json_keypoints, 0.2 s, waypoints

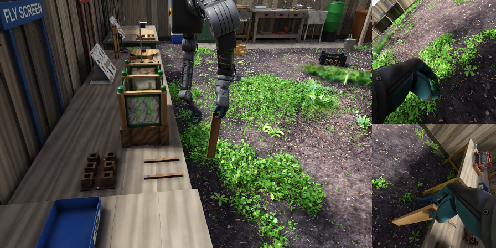R 118 -383 920, -22 27 -94, -3 -96 -27, 5, tips 14 37 124, 24 57 125, 7 58 124, -10 43 56. L 99 207 574, -16 0 -99, -99 0 16, 20, tips 15 -28 125, 23 -63 126, 6 -63 125, -10 -43 56. Base. Camera -177 -1505 1481, 11 88 -47, 99 -11 2
{"right": {"points": [144.2, -415.1, 1033.0, 118.2, -371.1, 923.7, 117.5, -395.4, 917.0], "thumb": [14.3, 36.9, 123.9], "index": [23.7, 56.7, 125.1], "middle": [6.6, 57.6, 124.4], "ring": [-10.1, 42.7, 55.9]}, "left": {"points": [117.4, 207.0, 692.2, 79.1, 207.0, 576.7, 118.5, 207.0, 570.5], "thumb": [15.4, -28.1, 124.9], "index": [23.4, -63.3, 125.6], "middle": [6.3, -62.6, 125.2], "ring": [-10.0, -43.1, 56.1]}, "base": [0.0, 0.0, 0.000]}

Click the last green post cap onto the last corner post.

{"right": {"points": [144.3, -413.1, 1032.4, 118.1, -371.8, 922.4, 117.5, -391.0, 917.1], "thumb": [22.9, 80.9, 95.9], "index": [18.4, 31.0, 111.2], "middle": [4.9, 36.8, 111.7], "ring": [-10.0, 41.8, 56.3]}, "left": {"points": [118.1, 208.1, 692.7, 86.8, 207.9, 576.2, 112.1, 208.2, 572.2], "thumb": [16.2, -44.3, 120.0], "index": [22.5, -56.1, 123.6], "middle": [5.5, -54.7, 122.6]}, "base": [-0.9, 17.3, 0.000]}
